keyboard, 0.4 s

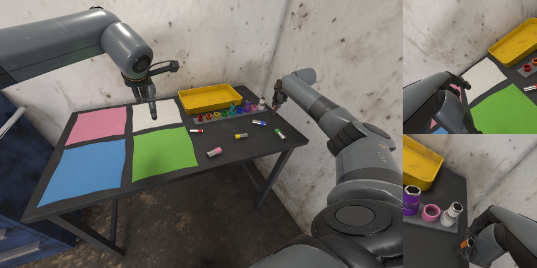R 395 454 711, -1 100 0, 11 0 99, 9, tips 17 31 123, 24 58 125, 6 56 125, -13 40 60. L -168 286 447, 0 100 0, 38 0 -92, 71, tips 17 13 122, 29 -105 124, 6 -44 75, -13 -40 67. Base. Camera 1310, 0 68 74, 100 0 0

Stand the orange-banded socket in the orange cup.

R> r10 x9 ring 0 1 -2
